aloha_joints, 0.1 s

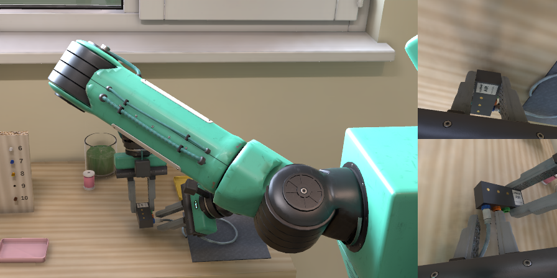R joints 50 -18 -78 77 21 -51 162, 484 409 46, 39 74 -55, 77 6 63, 20. L joints -57 129 27 92 121 -69 23, 534 451 52, -28 -3 -96, 7 -100 1, 29. Torso joints 536. Camera -775 534 901, 88 -15 -46, -14 -99 5
[-0.998, 2.252, 0.466, 1.609, 2.112, -1.211, 0.399, 0.26, 0.875, -0.308, -1.362, 1.353, 0.360, -0.884, 2.822, 0.18, 0.536]

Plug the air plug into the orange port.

[-0.999, 2.252, 0.466, 1.608, 2.112, -1.211, 0.399, 0.00, 0.882, -0.310, -1.370, 1.343, 0.364, -0.874, 2.829, 0.18, 0.536]
